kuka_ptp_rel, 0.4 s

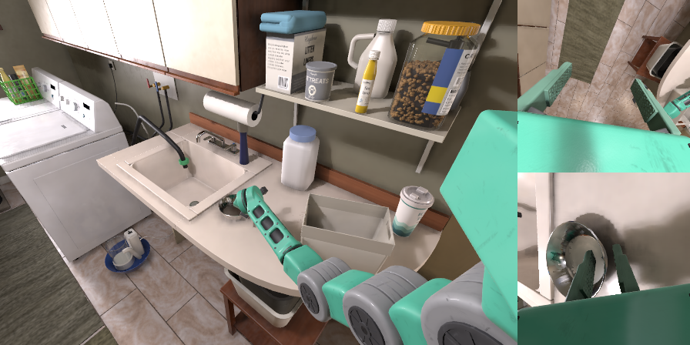R joints 52 35 -3 55 148 61 43, 409 -837 16, 20 -58 -79, -93 16 -34, 30. L joints -24 87 22 8 120 151 -58, 607 -43 480, 3 -6 -100, -35 -94 4, 104. Torso joints 595. Base. Head -79 36. Camera 217 -86 765, 15 -80 -58, -98 -19 0

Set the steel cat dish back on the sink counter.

R: PTP_REL {A1 -0.92, A2 -8.30, A3 4.54, A4 11.57, A5 -2.37, A6 9.46, A7 -4.36}
